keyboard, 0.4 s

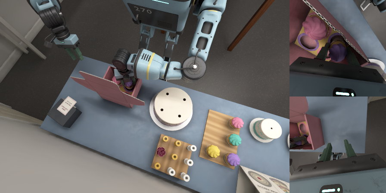R -378 646 457, 14 94 -31, -95 22 21, 40. L -111 750 355, 3 100 -9, 98 -1 18, 52. Base. Camera 819, -2 94 34, 100 2 0

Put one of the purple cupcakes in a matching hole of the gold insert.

L> d1 f24 x1
